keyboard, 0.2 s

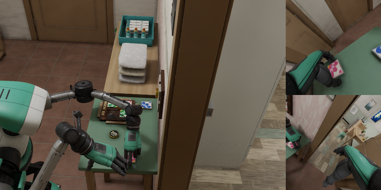R -94 854 611, 0 100 0, 100 0 6, 96, tips 15 -12 123, 21 106 124, 4 106 125, -13 107 122, -28 104 102. L -26 1121 863, 0 100 -2, 3 2 100, 69, tips 15 -5 125, 24 -88 126, 6 -88 125, -10 -40 66, -22 -39 60. Base. Camera 1138, 2 65 76, 100 -3 0

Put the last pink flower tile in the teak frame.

L> x18 thumb 0 -11 0 index 0 11 0 middle 0 11 1
